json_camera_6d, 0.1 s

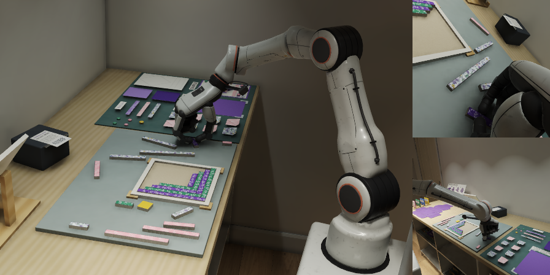R -42 18 1735, -5 90 43, -96 8 -28, 0, tips 24 49 155, 26 79 157, 9 62 101, -14 57 90, -30 56 81. Base. Camera 782, 6 -90 -43
{"arm": {"position": [-0.042, 0.018, 1.735], "rotation": [0.288, 0.422, -0.860, -0.956, 0.081, -0.281], "gripper": 0.000, "thumb": [0.024, 0.049, 0.155], "index": [0.026, 0.079, 0.157], "middle": [0.009, 0.062, 0.101], "ring": [-0.014, 0.057, 0.090], "little": [-0.030, 0.056, 0.081]}, "base": [0.000, 0.000, 0.000]}

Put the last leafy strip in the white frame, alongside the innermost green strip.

{"arm": {"position": [-0.041, 0.013, 1.732], "rotation": [0.288, 0.422, -0.859, -0.956, 0.081, -0.281], "gripper": 0.000, "thumb": [0.025, 0.056, 0.152], "index": [0.027, 0.073, 0.154], "middle": [0.009, 0.062, 0.096], "ring": [-0.014, 0.057, 0.086], "little": [-0.029, 0.057, 0.077]}, "base": [0.000, 0.000, 0.000]}
